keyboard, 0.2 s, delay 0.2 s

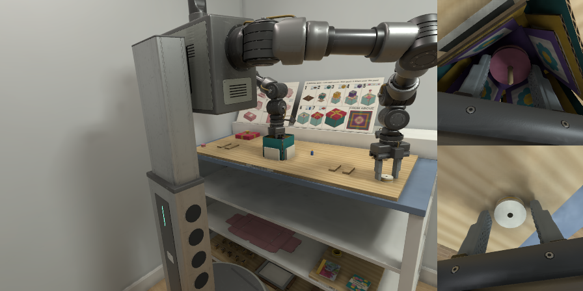R 573 382 801, 0 100 0, 100 0 7, 53. L 272 363 1161, 3 100 1, 2 0 -100, 51. Base. Camera 416, -2 27 96, 100 8 0

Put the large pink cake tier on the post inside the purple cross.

L> a1 s1 x15
